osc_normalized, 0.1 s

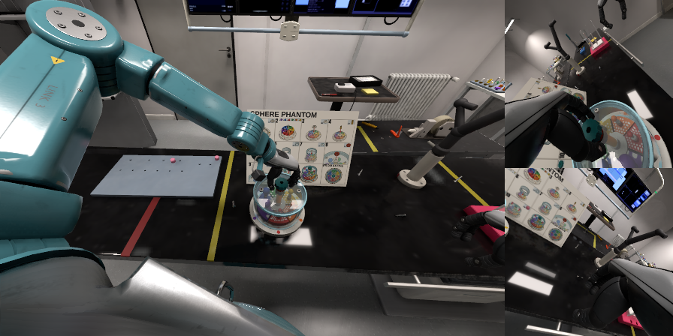R 393 -326 201, 0 1 -100, 100 0 0, 40, tips 15 19 125, 21 74 125, 4 75 125. L 440 77 161, -2 0 -100, -67 74 1, 45, tips 15 -17 125, 24 -77 126, 7 -77 126. Base. Head 23 45. Camera 103 31 561, 65 27 -71, 39 -92 0

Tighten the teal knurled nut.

[0.000, 0.000, 0.000, 0.000, 0.000, 0.000, 0.16, 0.000, 0.000, 0.000, 0.000, 0.000, 0.000, 0.000, 0.000, 0.000, 0.002, -0.002, -0.001, 0.006, 0.006, 0.236, 0.06, 0.000, 0.000, 0.000, 0.000, 0.000, 0.000, 0.000, 0.000, 0.000, 0.000, 0.000, 0.000, 0.000, 0.000]
